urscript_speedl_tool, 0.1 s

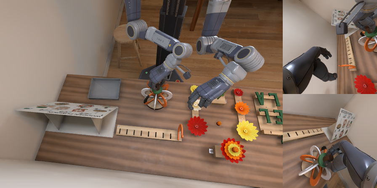R 60 723 394, 0 100 0, -91 0 -41, 19, tips 16 30 124, 24 63 125, 6 64 125, -10 40 62, -21 39 56. L 221 604 238, -8 93 -35, 94 18 28, 63, tips 15 -8 124, 24 -85 126, 6 -86 125, -10 -40 66, -21 -39 59. Base. Camera 908, -3 90 43, 100 4 0

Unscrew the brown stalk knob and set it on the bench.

speedl(in_tool([-0.001, -0.001, 0.013, 0.02, -0.01, -1.67]), a=5) # right
rq_move(247) # right
set_thumb([0.004, 0.020, -0.008]) # right
set_index([0.000, 0.000, 0.000]) # right
set_middle([0.000, 0.000, 0.000]) # right
set_ring([0.001, -0.001, -0.015]) # right
set_little([-0.002, 0.000, -0.009]) # right
speedl(in_tool([0.000, 0.000, 0.000, 0.00, 0.00, 0.00]), a=5) # left
rq_move(89) # left
set_thumb([0.000, 0.000, 0.000]) # left
set_index([0.000, 0.000, 0.000]) # left
set_middle([0.000, 0.000, 0.000]) # left
set_ring([0.000, 0.000, 0.000]) # left
set_little([0.000, 0.000, 0.000]) # left
set_base([0.000, 0.000, 0.00])
